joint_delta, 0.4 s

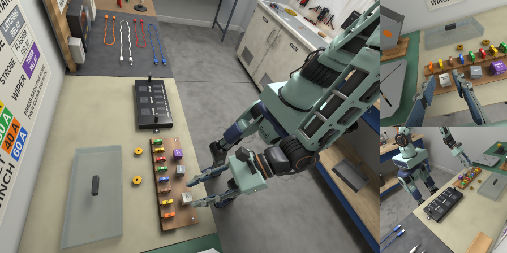R joints -32 37 5 127 -121 42 -20, 542 186 952, 75 -12 -65, -16 -99 0, 44. Torso joints 419. Base. Camera 722 289 1445, -40 -50 -77, -90 38 21

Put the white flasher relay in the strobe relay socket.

R518553497470449507532500 B500500500
